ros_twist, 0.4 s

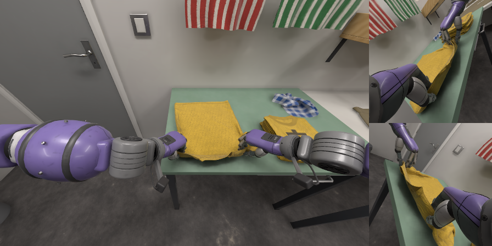R 433 -220 838, 19 6 -98, 76 63 19, 1, tips 14 41 123, 21 57 126, 4 58 126, -14 60 123. L 428 21 836, 20 -7 -98, -75 63 -19, 3, tips 16 -38 124, 22 -55 127, 5 -58 125, -13 -62 124. Base. Head 0 45. Camera 190 0 1231, 71 0 -71, 0 -100 0

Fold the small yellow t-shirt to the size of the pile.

right_twist: {linear: {x: -0.007, y: 0.000, z: 0.001}, angular: {x: 0.07, y: -0.03, z: 0.02}}
right_gripper: {position: 0.053}
right_thumb: {thumb_x: -0.001, thumb_y: -0.029, thumb_z: 0.002}
right_index: {index_x: 0.000, index_y: 0.027, index_z: -0.003}
right_middle: {middle_x: 0.000, middle_y: 0.025, middle_z: -0.001}
right_ring: {ring_x: 0.002, ring_y: 0.021, ring_z: -0.004}
left_twist: {linear: {x: -0.007, y: -0.001, z: 0.002}, angular: {x: -0.07, y: -0.01, z: 0.00}}
left_gripper: {position: 0.053}
left_thumb: {thumb_x: 0.000, thumb_y: 0.023, thumb_z: 0.001}
left_index: {index_x: -0.002, index_y: -0.025, index_z: -0.002}
left_middle: {middle_x: 0.000, middle_y: -0.021, middle_z: -0.003}
left_ring: {ring_x: 0.002, ring_y: -0.012, ring_z: -0.006}
cmd_vel: {linear: {x: 0.000, y: 0.000}, angular: {z: 0.000}}
head: {pan: 0.00, tilt: 0.00}
